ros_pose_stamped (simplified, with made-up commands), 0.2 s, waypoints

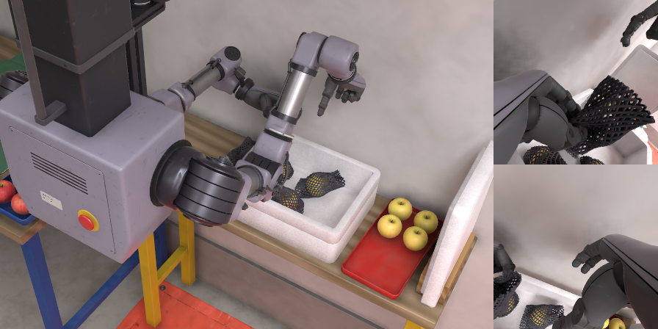R 616 -196 324, -10 17 -98, 99 -12 -12, 81, tips 15 -1 125, 25 94 126, 5 95 126, -11 40 66, -27 37 60. L 612 -72 192, -54 -73 -41, -82 56 8, 5, tips 15 -36 124, 21 -56 125, 5 -56 125, -11 -40 65, -27 -38 59. Base. Camera -653 -692 1376, 63 36 -69, 53 -85 3
right_pose: {position: {x: 0.6160, y: -0.1964, z: 0.3239}, orientation: {x: -0.746, y: -0.658, z: -0.019, w: 0.097}}
right_gripper: {position: 0.0807}
right_thumb: {thumb_x: 0.0148, thumb_y: -0.0012, thumb_z: 0.1247}
right_index: {index_x: 0.0248, index_y: 0.0943, index_z: 0.1257}
right_middle: {middle_x: 0.0050, middle_y: 0.0946, middle_z: 0.1257}
right_ring: {ring_x: -0.0113, ring_y: 0.0401, ring_z: 0.0660}
right_little: {little_x: -0.0270, little_y: 0.0373, little_z: 0.0597}
left_pose: {position: {x: 0.6118, y: -0.0723, z: 0.1918}, orientation: {x: 0.411, y: -0.732, z: 0.221, w: 0.496}}
left_gripper: {position: 0.0045}
left_thumb: {thumb_x: 0.0153, thumb_y: -0.0362, thumb_z: 0.1243}
left_index: {index_x: 0.0212, index_y: -0.0557, index_z: 0.1249}
left_middle: {middle_x: 0.0050, middle_y: -0.0558, middle_z: 0.1250}
left_ring: {ring_x: -0.0113, ring_y: -0.0398, ring_z: 0.0647}
left_little: {little_x: -0.0271, little_y: -0.0376, little_z: 0.0585}
base: {forward: 0.0000, left: 0.0000, turn_left: 0.000}

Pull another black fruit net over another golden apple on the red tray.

right_pose: {position: {x: 0.6159, y: -0.1964, z: 0.3238}, orientation: {x: -0.746, y: -0.658, z: -0.019, w: 0.097}}
right_thumb: {thumb_x: 0.0149, thumb_y: -0.0011, thumb_z: 0.1247}
right_index: {index_x: 0.0246, index_y: 0.0945, index_z: 0.1257}
right_middle: {middle_x: 0.0050, middle_y: 0.0945, middle_z: 0.1256}
right_ring: {ring_x: -0.0115, ring_y: 0.0401, ring_z: 0.0661}
right_little: {little_x: -0.0273, little_y: 0.0372, little_z: 0.0598}
left_pose: {position: {x: 0.6079, y: -0.0992, z: 0.1960}, orientation: {x: 0.435, y: -0.671, z: 0.239, w: 0.551}}
left_gripper: {position: 0.0038}
left_thumb: {thumb_x: 0.0155, thumb_y: -0.0363, thumb_z: 0.1241}
left_index: {index_x: 0.0212, index_y: -0.0552, index_z: 0.1247}
left_middle: {middle_x: 0.0050, middle_y: -0.0551, middle_z: 0.1249}
left_ring: {ring_x: -0.0114, ring_y: -0.0397, ring_z: 0.0647}
left_little: {little_x: -0.0271, little_y: -0.0376, little_z: 0.0586}
